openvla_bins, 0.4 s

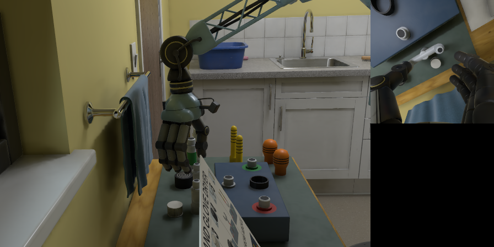R 11 90 1046, 11 97 22, -58 25 -78, 87, tips 0 -57 176, 30 54 178, 0 54 178, -30 54 178. Camera 577, -3 -96 -29

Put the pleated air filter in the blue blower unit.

111 141 132 138 63 134 146 128 128 128 128 128 128 128 128 128 128 128 128
